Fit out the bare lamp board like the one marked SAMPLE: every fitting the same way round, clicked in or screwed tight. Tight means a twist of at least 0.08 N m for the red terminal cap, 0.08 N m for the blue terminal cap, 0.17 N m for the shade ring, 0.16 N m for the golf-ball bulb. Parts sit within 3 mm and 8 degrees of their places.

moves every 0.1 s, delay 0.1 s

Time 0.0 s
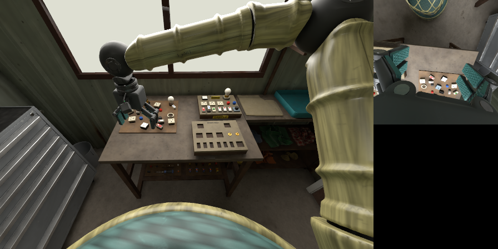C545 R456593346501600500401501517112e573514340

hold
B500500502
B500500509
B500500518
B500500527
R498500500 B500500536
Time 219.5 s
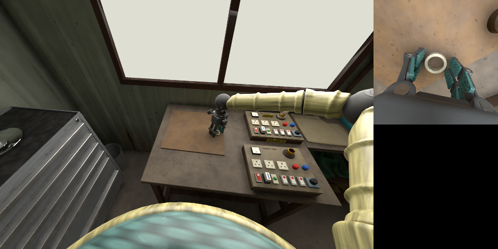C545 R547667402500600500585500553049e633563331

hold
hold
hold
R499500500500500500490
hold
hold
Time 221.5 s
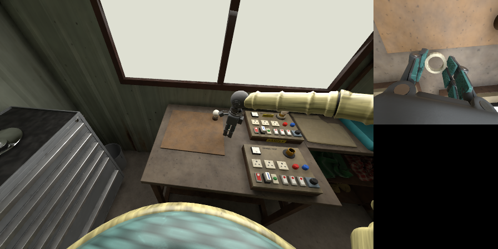C545 R567656392500600501541499591046e648558317

R549489475499457499500e533500458
R548490475499457499500
R547489476500458499500
R548490476500458499500
R548490475499458499500
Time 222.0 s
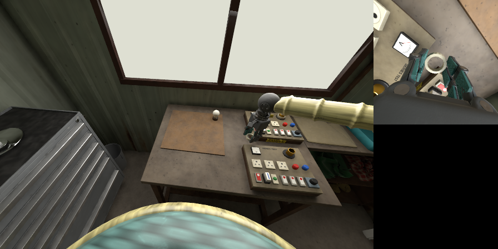C545 R593650378500600501461499592046e667559293

R547490476499459499500e522506454
R545490477499460499500e519509456
R545490477500460499500
R546489477500460499500
R544491477500461499500
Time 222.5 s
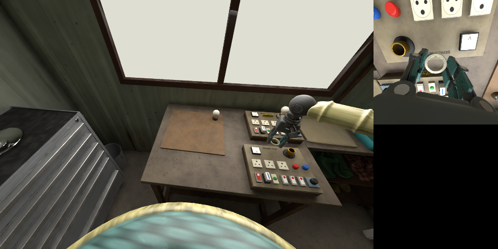C545 R619645365499600501408499538046e679562267

R541494478499463499500
R534500483499469499500
R520508490500481499500
R507512497500492499500
R501508500
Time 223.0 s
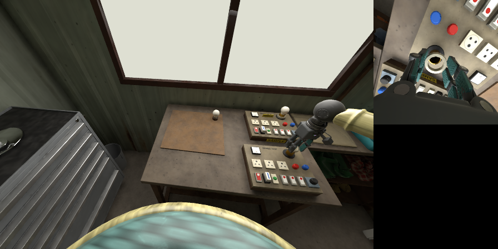C545 R636645357499600500401500486046e683565248

hold
hold
hold
hold
R499501500500497500500
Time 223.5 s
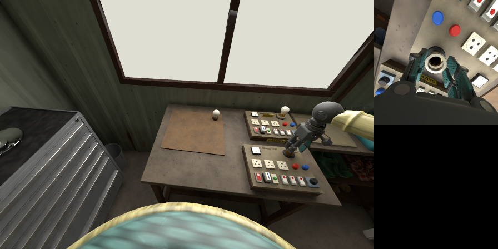C545 R637647357500600500401500485046e684566249

R500502500500494500500
R500502500500495500500
R499503500
R499503500
R499503500
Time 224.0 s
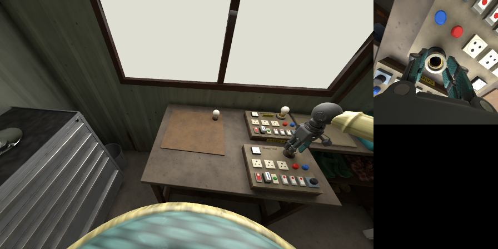C545 R637648357500600500402500479046e684566249

R500504500
R499506500
R499505500
hold
hold
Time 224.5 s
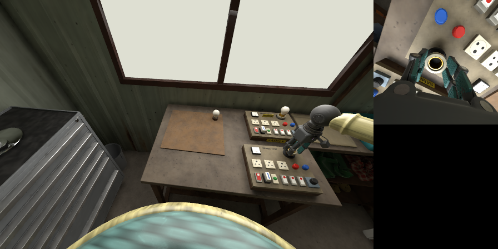C545 R637650357500600500402500479046e683566249

hold
hold
hold
R499498500
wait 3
R499505500
R499511500
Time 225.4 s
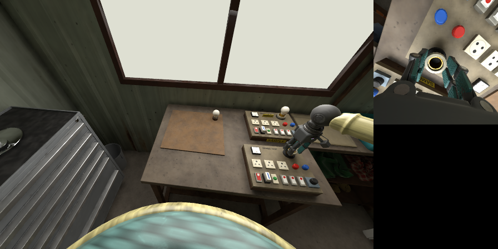C545 R637650357500600500402500479046e684566249

R499512500
R499508500500504500500
R499503500500521500500
R499502500500540501500e501503497
R499502500500549501500
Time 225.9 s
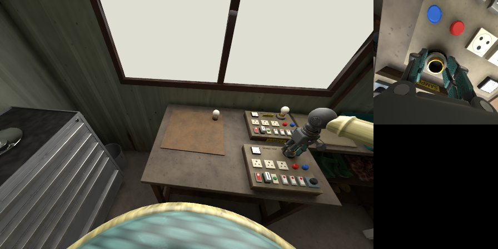C545 R637654357500600500400500501046e683567250

R499502500500551500500
R499501500500551500500
R499501500501550501500
R499501500501550501500e500504499
R499501500500551501500
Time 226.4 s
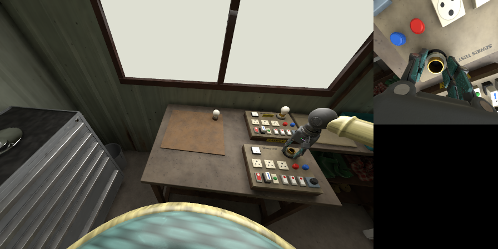C545 R637654357500600500443500582046e684567250

R499501500500551501500
R499501500501551500500
R499501500501551500500
R499501500500551501500e501504498
R500501500500551501500
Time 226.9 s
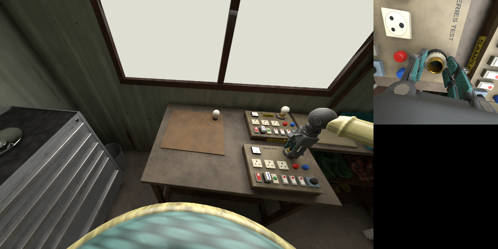C545 R637654357500600500534500594046e683567250

R499501500501550500500
R499501500500550500500
R499501500500551501500
R499501500500551500500
R499501500500551500500
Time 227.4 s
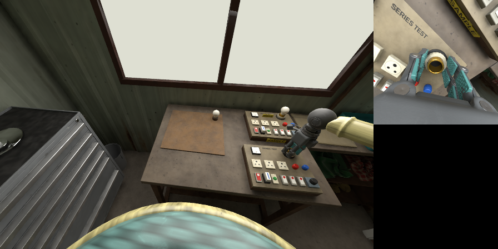C545 R637655357500600500597500526046e684568250

R499501500500551500500e501503498
R499501500500551500500
R499501500500550500500
R499501500500550500500
R499501500500551500500
